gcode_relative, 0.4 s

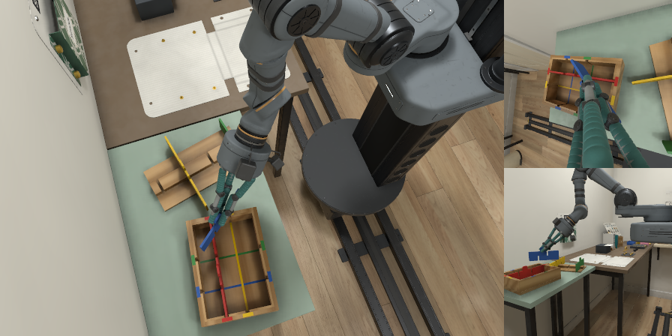R 607 231 157, 54 47 -70, 65 -76 -1, 10. Base. Camera 601 475 1024, -11 -36 -93, -95 32 -1

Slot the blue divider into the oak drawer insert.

G91 G1 X5.0 Y57.6 Z0.3 A-0.1 B0.0 C-16.5 S0.1
